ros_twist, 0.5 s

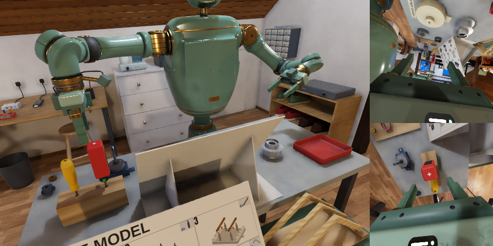R 463 -575 268, 1 0 -100, 100 0 1, 75. L 345 216 214, 1 -87 -49, 100 1 0, 85. Base. Camera 1034 -496 516, -85 31 -43, 38 92 -6

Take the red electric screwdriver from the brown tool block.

right_twist: {linear: {x: -0.007, y: 0.025, z: -0.038}, angular: {x: 0.00, y: 0.00, z: 0.02}}
right_gripper: {position: 0.075}
left_twist: {linear: {x: 0.000, y: 0.000, z: 0.000}, angular: {x: 0.00, y: 0.00, z: 0.00}}
left_gripper: {position: 0.085}
cmd_vel: {linear: {x: 0.000, y: 0.000}, angular: {z: 0.000}}
